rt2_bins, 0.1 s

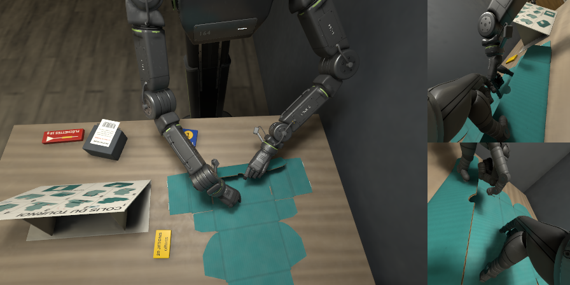R 548 -60 12, 1 1 -100, 58 82 1, 56, tips 12 -8 104, 13 84 105, 5 36 61, -8 34 55, -17 33 49. L 485 29 53, 25 -29 -93, -61 70 -38, 32, tips 9 -8 91, 13 -70 91, 5 -37 63, -8 -34 56, -18 -33 50. Base. Camera 675 -186 829, -41 13 -90, 23 97 4

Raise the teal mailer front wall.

0 128 128 128 128 128 128 87 128 128 128 128 128 128 128 128 128 128 128 128 128 128 128 123 132 139 128 130 130 153 128 128 128 128 128 128 128 128 128 128 128 128 128 128 128 128 128 128
